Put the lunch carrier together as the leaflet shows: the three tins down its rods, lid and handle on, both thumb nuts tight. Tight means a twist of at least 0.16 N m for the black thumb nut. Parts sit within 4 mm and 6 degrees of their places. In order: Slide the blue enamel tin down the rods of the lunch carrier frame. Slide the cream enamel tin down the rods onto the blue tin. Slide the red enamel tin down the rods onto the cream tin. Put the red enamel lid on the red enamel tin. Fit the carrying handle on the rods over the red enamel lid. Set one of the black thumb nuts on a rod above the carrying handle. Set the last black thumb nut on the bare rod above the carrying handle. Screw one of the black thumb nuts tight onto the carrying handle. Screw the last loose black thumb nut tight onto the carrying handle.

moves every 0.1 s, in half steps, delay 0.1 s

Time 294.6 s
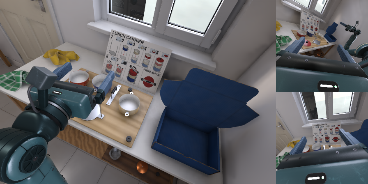C548 R480557315523507597597491477110e472626241 L336582315593507537537471412110e269642259

hold
B500499500
B501496499
B502493499
B503489498
B504486498
B505482497
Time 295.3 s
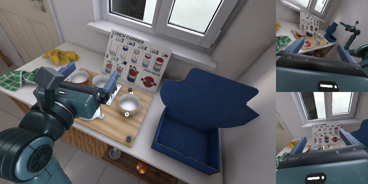C548 R483557315524507597597490477110e475626241 L339582316593507537537471412110e272642260

B506479497
B507476496
B507473496
B507471495
B508469495
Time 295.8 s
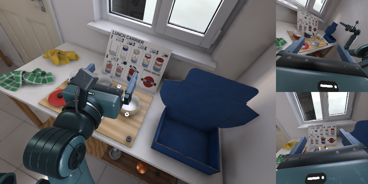C548 R496557316525507597596490476110e487626242 L353582319593507535536471411110e285642264

B509467494
B510465494
B510464494
B510463494
B510462494
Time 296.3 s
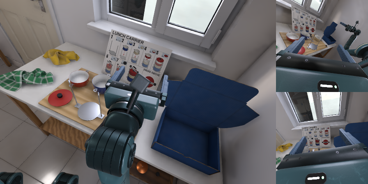C548 R517557317527507596596491473110e507626243 L374582323594507533534471410110e305642270

B510462494
B510462494
B510462494
B510463494
B510464494
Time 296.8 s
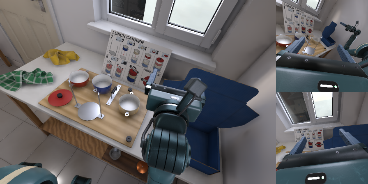C548 R541557318529507595595491471110e528626244 L397582327595507531532471410110e327642275

B510466494
B509467495
B508469495
B508471495
B507474496
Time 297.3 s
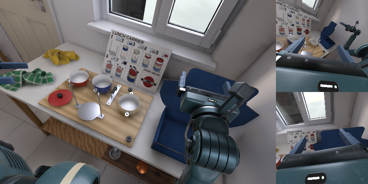C548 R562557318531507595595491469110e548626245 L419582330595507529530471409110e347642280

B506477496
B505480497
B505483497
B504486498
B503490498
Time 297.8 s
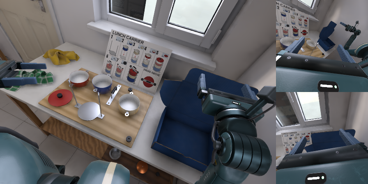C548 R576557318533507594594491468110e561626245 L433582332596507528529471409110e361642283

B502493499
hold
hold
hold
L510506511498494503460
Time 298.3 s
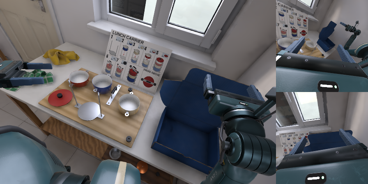C548 R579557318533507594594491468110e564626245 L437582333596507527528471409110e364642284

L524512525496488507460
L534518539493482510460
L543524552491478513460
L548528558489474517460
L552530560489470517460
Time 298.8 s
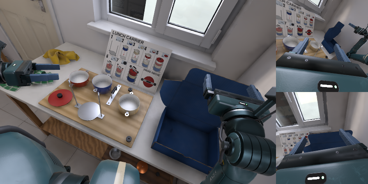C548 R579557318533507594594491467110e564626245 L444586341591515539542469414081e367641290

L553530561489470517460
L552532563489470517462e566488545
L552532563488470518500e573488542
L551530562488470518500
L552530560489470517500
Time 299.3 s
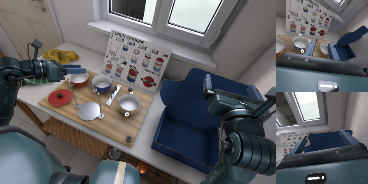C548 R579557318533507594594491467110e564626245 L458594358573534559568470433036e382637303

L550530559489470517500e555468540
L551530557489472517500e528446559
L548532558488470518500e502418578
L543540559488470518500e499406578
L539546557489470517500e516412560
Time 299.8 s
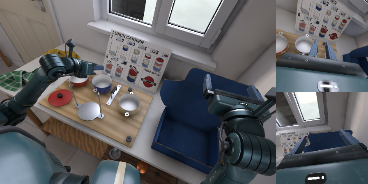C548 R579557318533507594594491467110e564626245 L473602374548551571587476458025e393625318

L535556549489470517500e535428542
L530562541487470516500e547442526
L521572533487470516500e552458515
L515576524489472517500e553468506
L507576514490474515500e548472503
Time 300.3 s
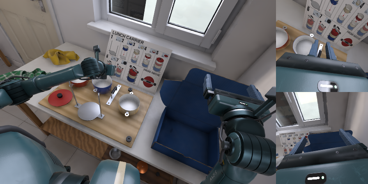C548 R579557318533507594594491467110e564626245 L482618386518564575598488486025e403606328

L500568507491476513500e541472503
L495552504492482509500e529478502
L497534501494488506500e521482501
L498518499498494503500e512490500
hold
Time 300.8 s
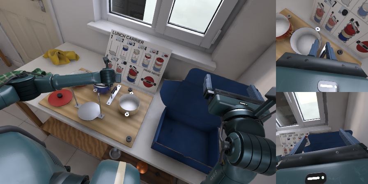C548 R579557318533507594594491467110e564626245 L483634389496570571600499506025e413600329

hold
hold
L499516509497500501500e499492502
L498534518e503490502
L496546524e506490502
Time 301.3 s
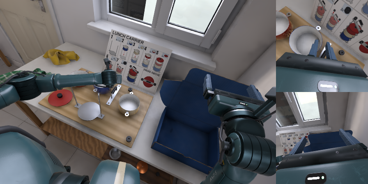C548 R579557318533507594594491468110e564626245 L483637390495571570600500507025e413599329

L497552527e510490499
L497546522e510490499
L500532514e510490499
L500514507
L499504502
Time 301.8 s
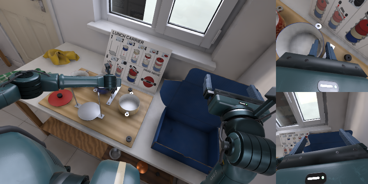C548 R579557318533507594594491468110e564626245 L482648395495571570600500507025e416596329

hold
hold
L500500500500500500475
hold
hold
hold
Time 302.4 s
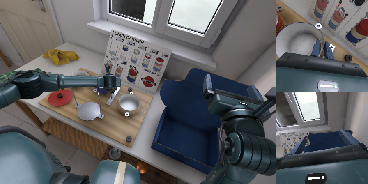C548 R579557318533507594594491468110e564626245 L482649395495571570600500507012e416596329

hold
hold
L500498500
L500480500500502500500e497482508
L500460500500506500500e490464515
L500440500500514500500e475454520
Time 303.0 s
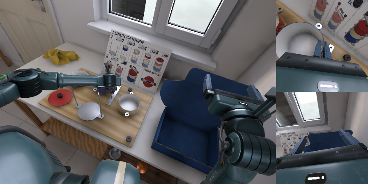C548 R579557318533507594594491468110e564626245 L482646395496571570600500506007e416595329

L504428498500524500500
L503424492499530502500
L500426486499534502500
L498430477500536500500
L495434471500534500500
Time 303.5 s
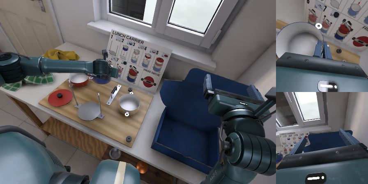C548 R579557318533507594594491468110e564626245 L483627393514571569598500480007e404583334

L492440464499534502500
L490444457500534500500
L488450449500534500500
L484454444499536502500e443492496
L483460441499536502500e441494495
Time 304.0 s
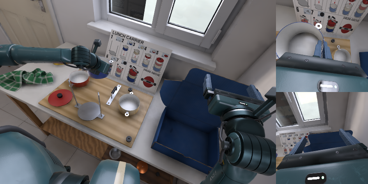C548 R579557318533507594594491468110e564626245 L480611381536571560586500449007e387576335

L481466438498534499500
L480468435498534499500
L480472435500534500500
L480472435500536500500
L479470434499536502500
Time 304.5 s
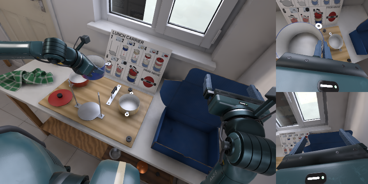C548 R579557318533507594594491468110e564626245 L474602363554571545564500423007e372574333

L479470434500534500500
L480470432500534500500
L480474432500536500500e462488482
L478480431500536500500
L477498433500534500500
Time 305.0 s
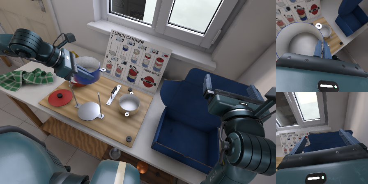C548 R579558318533507594594491468110e564626245 L468594344566571525535500406007e359571328

L479520436500534500500
L484544451499530502500
L489560469499524502500
L495556485500516500500
L499540494
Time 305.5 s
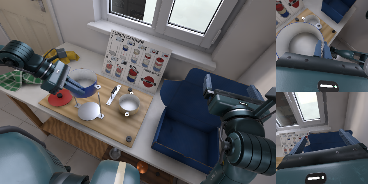C548 R579557318533507594594491468110e564626245 L463604331570571505508500400007e352578324

L498520499
hold
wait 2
L499502502
L498506503501500498500
L498508503
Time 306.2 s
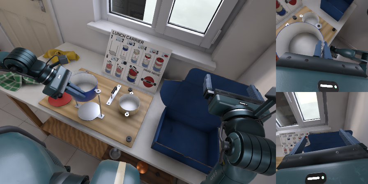C548 R579557318533507594594491468110e564626245 L463608331570571505507500400007e351581323

L499508502
L500510500503500499500
L498510499
L498510499
L500508500
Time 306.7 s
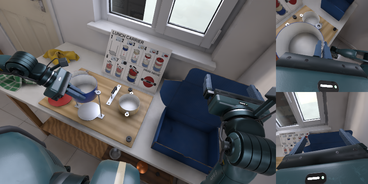C548 R579557318533507594594491468110e564626245 L463611331571571505507501400007e350583322

L500506500
hold
L500500500
hold
hold
L500514500
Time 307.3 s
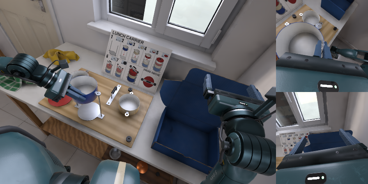C548 R579557318533507594594491468110e564626245 L463612331571570505507501400007e350584322

L500530500
L500544500
L498556499e497520493
L498566499
L498574499
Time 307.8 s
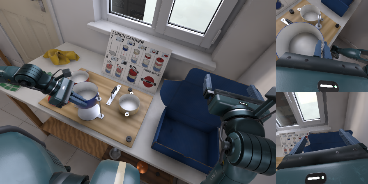C548 R579557318533507594594491468110e564626245 L463623331571570505507501400007e349588321

L500576500
L500572500
L498562499
L498550499
L500536500
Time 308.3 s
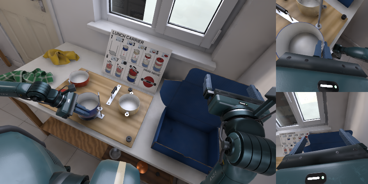C548 R579557318533507594594491468110e564626245 L463643331571570505507501400007e350597318

L500524500
L498510499
L498504499
hold
hold
L500500500500500500500
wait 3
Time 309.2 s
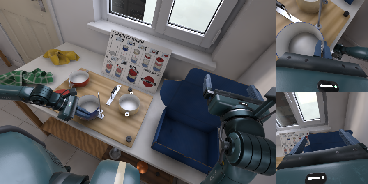C548 R579557318533507594594491468110e564626245 L463647331571570506507501400007e350600318

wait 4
R497486501494496501460 L500500500500500500529
R489476502489492502460
R468500505482488502460
R449536509476484504460 L500498500
R437558512475482505460 L497484501
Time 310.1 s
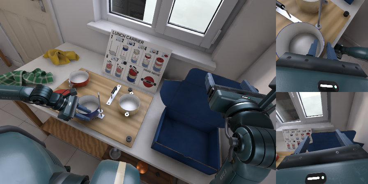C548 R574557319526517595596489475083e569619245 L463647331571570506507501400034e350600318

R436568511472480506460 L494466501499500502500
R437574509471480505460 L487442501499496502500
R437574509471480505464 L478424505500494500500
R437574512472480506500 L461418508500492500500
R439574513472480506500 L446422513500490500500
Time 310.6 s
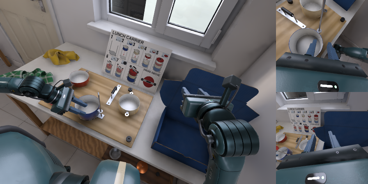C548 R557576322508543590599490496038e569620242 L459632332570571508510501401036e347595318

R441574517471480505500 L430434516500490500500
R446574520471480505500 L418448520498490499500
R449574527472480506500 L412460526498490499500
R453576532474480507500 L410468532500490500500
R458578539481486504500 L412472543500490500500
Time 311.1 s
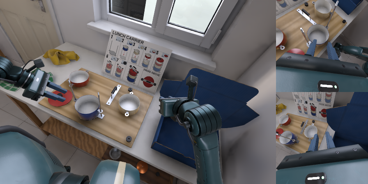C548 R542597328489565575599497517025e570618241 L438617337569571515520500402036e331584304

R461580549489492502500 L419472555500490500500
R466578556496496499500e482524524 L429472566500490500500
R470578561e473534528 L438472577500490500500
R473576564e470536528 L447474585500488500500
R476574563e467536529 L457474589502488501500e512492522
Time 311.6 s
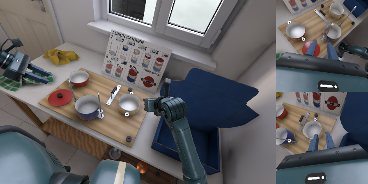C548 R532619342484571568597500523025e567621247 L417609355568570521530500404036e324580294

R478570560e466534530 L462476585502490501500
R480562553e468530527 L466478578500492500500
R485544541e474522521 L474484562500492500500
R491528528 L482488543
R496514514 L490492522502496501500
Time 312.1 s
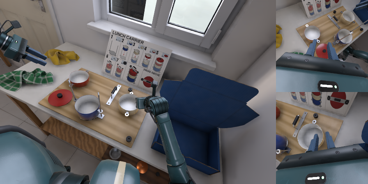C548 R527636356484571569597500523025e559629254 L409603375566570527537500407036e328579301

hold
R500500500
hold
R500502500
R498510506
R497522512
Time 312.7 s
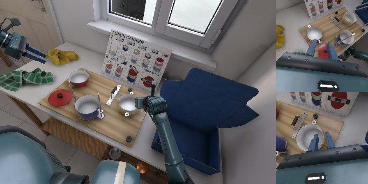C548 R527637357484571569597500522025e558630255 L408603377565571528538501408036e329579302

R494532517
R493540522
R493544522
R495540518
R497532512
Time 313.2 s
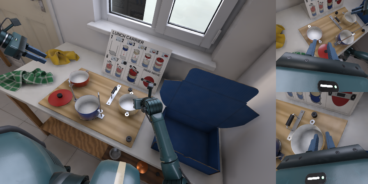C548 R525646362484571569597500522025e555633257 L408603377565571528538501408036e329579302

R499522509
R499510504
R499502502
hold
hold
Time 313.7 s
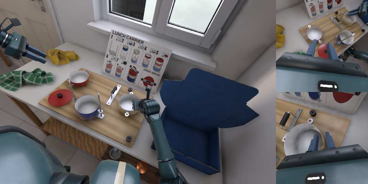C548 R525651364484571569597500522025e553635257 L408603377565571528538501408036e329579302

R500500500500500500475
hold
hold
hold
hold
hold
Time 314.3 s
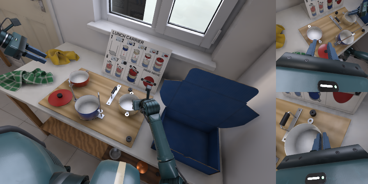C548 R525651364485571569597500522008e553635257 L408603377565571528538501408036e329579302

R500498500
R497480501500498500500
R492460505500496500500
R475440512501488503500
R455430521501476503500
R439428527500468500500
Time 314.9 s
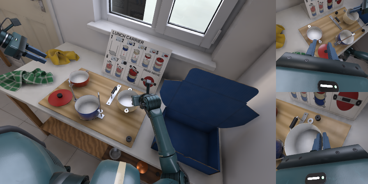C548 R521641366479570568596500529007e554632261 L408603377565571528538501408036e329579302

R433430530500466500500
R428432530501466503500e475474575
R427434529501464503500e470472576
R427432524500464500500e471466574
R427432517500464500500e469462570
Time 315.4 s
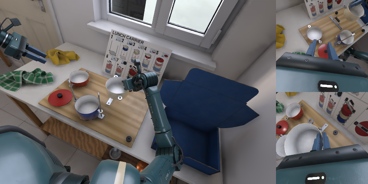C548 R502623374458571557581500559007e549625281 L408603377565571528538501408036e329578302

R426430507502464501500
R426430500502466501500
R427430491499466502500
R427430484499464502500
R428430475500464500500
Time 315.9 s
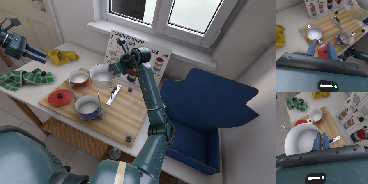C548 R481604374441571540557500582007e541613299 L408603377565571528538501408036e329579302

R429434466500464500500
R428442460500466500500e457468534
R426456456499466502500
R430496457499464502500
R443540463500464500500
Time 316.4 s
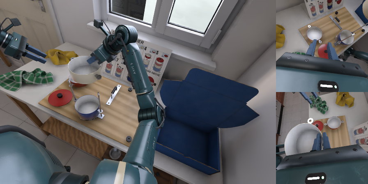C548 R461589364431570518526500597007e530603309 L408603377565571528538501408036e329578302

R466570475500470500500
R484576487499476502500
R496564495499486502500
R501544498
R503520499
